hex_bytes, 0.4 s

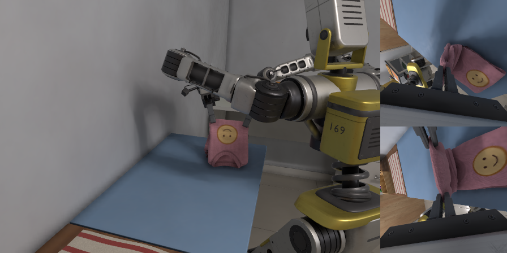R 216 341 1033, -40 80 -44, 16 53 83, 7. L 94 336 1059, 20 81 -55, 16 53 83, 6. Base. Camera 492, 1 32 95, 100 -2 0

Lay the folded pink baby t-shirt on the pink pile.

81D9CE7B8800800800F607E69D87BF800800800F46800800800
